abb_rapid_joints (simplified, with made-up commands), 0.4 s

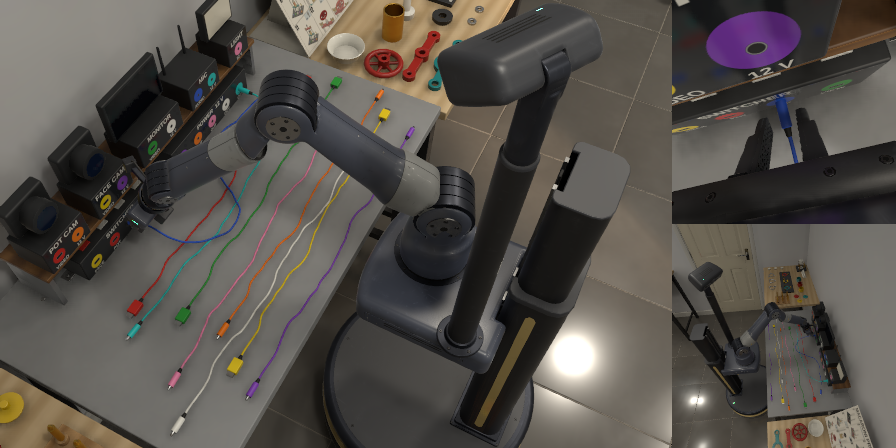R joints -23 55 72 -25 26 42, 663 206 51, 50 1 -87, 1 -100 -1, 28. Torso joints 488. Base. Camera -123 783 1320, 26 -50 -83, -88 -47 0
MoveAbsJ [-22.6,55.4,72.3,-24.8,26.1,42.1], v10, fine, tool0;
g_MoveTo 27.7;
Set_torso [487.6];
Set_base [0.0,0.0,0.0];

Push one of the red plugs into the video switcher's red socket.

MoveAbsJ [-23.0,50.0,77.5,-12.3,23.3,20.2], v150, fine, tool0;
